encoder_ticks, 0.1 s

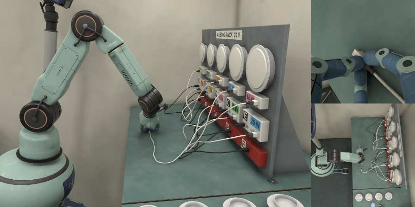R joints 0 17 121 -120 -51 -141, 376 169 814, -3 67 -74, 5 -74 -67, 6, tips 0 -7 141, 12 3 143, -12 3 143. Torso joints 128. Base. Camera 349 -893 1252, 6 96 -29, 100 -7 -4
2045,2242,3429,678,1473,443,6,0,-7,141,12,3,143,-12,3,143,128,0,0,2048

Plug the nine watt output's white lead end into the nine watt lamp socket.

2043,2238,3431,676,1475,449,0,0,-5,140,-6,-2,133,6,-1,133,128,0,0,2048
